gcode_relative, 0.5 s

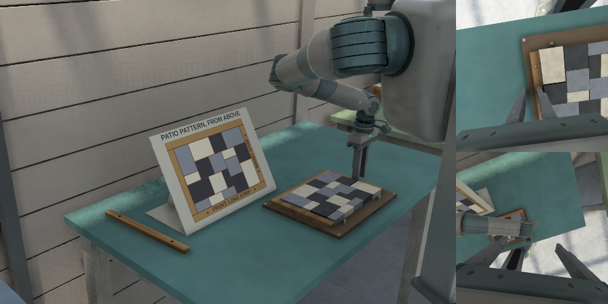R 498 -159 1358, 0 0 -100, 0 -100 0, 128. L 502 -124 918, 0 0 -100, -45 89 0, 28. Base. Camera -786 847 1628, 87 -32 -38, -35 -94 1

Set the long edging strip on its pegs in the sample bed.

T2 G91 G1 X-7.6 Y38.0 Z41.4 A0.0 B0.0 C0.0 S37.9
